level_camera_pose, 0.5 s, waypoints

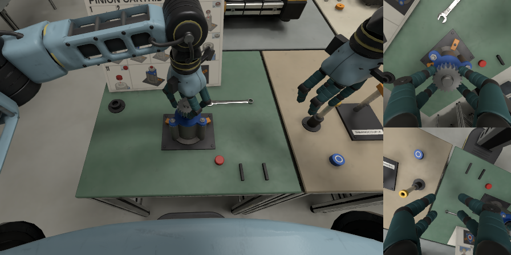R 280 328 258, 0 100 0, -91 0 -40, 40, tips 19 -28 131, 19 28 131, -19 28 131, -19 -28 131. L -13 395 293, 0 100 0, 76 0 -65, 38, tips 19 27 131, 19 -27 131, -19 -26 131, -19 27 131. Base. Camera 543, 0 87 49, 100 0 0
R570582314500600500409500460040t500500500i500500500m500500500r500500500 L497599323500600500576500435038t500500500i500500500m500500500r500500500 B500500500

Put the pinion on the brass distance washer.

Ri500501500m500501500r500499500 L497599323500600500576500435054t500509500i500491500m500490500r500509500 B499500500
